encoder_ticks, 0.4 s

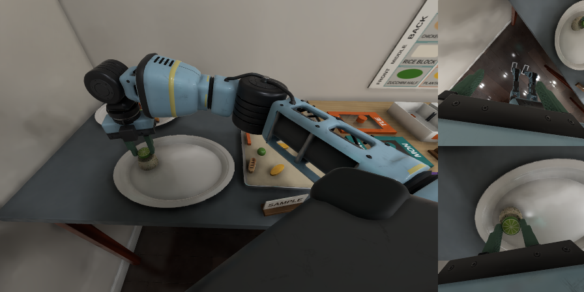R joints 115 8 -82 65 85 -96 77, 592 -31 65, 0 0 -100, -35 -94 0, 38. L joints 150 53 -80 112 125 -114 68, 374 256 311, -1 0 -100, 0 -100 0, 110. Torso joints 399. Base. Head -32 45. Camera 186 -43 426, 60 -37 -71, -53 -85 0
3356,2140,1121,2789,3010,951,2925,38,3758,2651,1138,3318,3468,747,2826,110,399,0,0,2048,1685,2564

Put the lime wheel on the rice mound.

3344,2141,1117,2789,3001,961,2925,37,3757,2651,1138,3318,3468,747,2826,110,399,0,0,2048,1686,2565
